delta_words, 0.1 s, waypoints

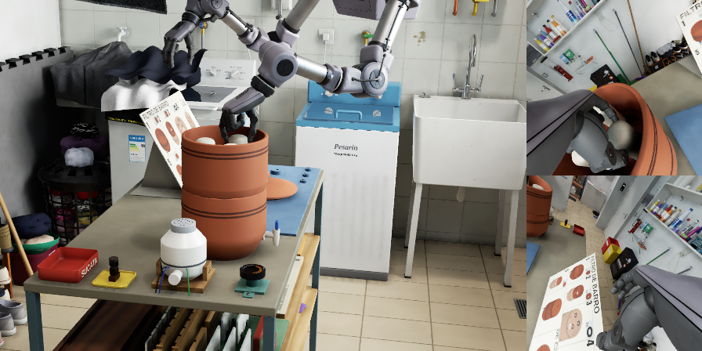R -274 368 2489, 0 100 0, -71 0 -70, 67, tips 15 6 124, 24 88 126, 5 88 125, -11 40 66, -27 37 59. L -56 463 1837, 1 100 -1, 100 -1 8, 28, tips 15 -17 124, 23 -75 125, 5 -44 63, -12 -42 56, -27 -39 52. Base. Camera 754, 1 29 96, 100 -2 0

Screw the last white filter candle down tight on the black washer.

R right 0 tipaway 0t500500500i500501500m500499500r500501498l499501499 L left 3 down 1 away 2 cw 42 close 14t502483497i499517496m500500500r500499499l500499499 B500500500
